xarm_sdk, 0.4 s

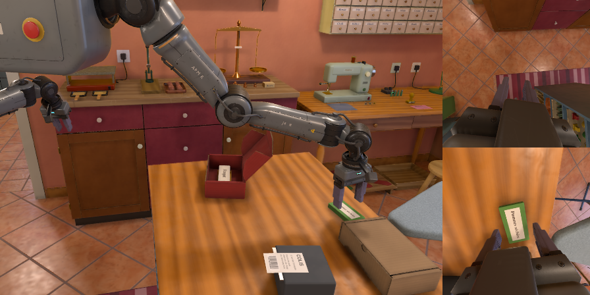R 149 -819 53, 4 -6 -100, 48 -87 7, 69. L 437 255 102, 42 4 -90, 11 -99 0, 32. Base. Camera -781 -533 624, 90 11 -42, 13 -99 2
right.set_servo_cartesian([149.2, -818.7, 53.0, 176.0, -0.1, 28.9])
right.set_gripper_position(627)
left.set_servo_cartesian([436.6, 255.3, 101.8, 179.8, -25.2, 6.1])
left.set_gripper_position(289)
base.move(0.0, 0.0, 0.0)

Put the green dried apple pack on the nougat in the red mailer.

right.set_servo_cartesian([146.0, -820.7, 41.4, 175.8, 0.0, 29.1])
left.set_servo_cartesian([436.8, 254.8, 101.8, 179.8, -25.2, 6.2])
base.move(0.1, -0.1, 0.0)
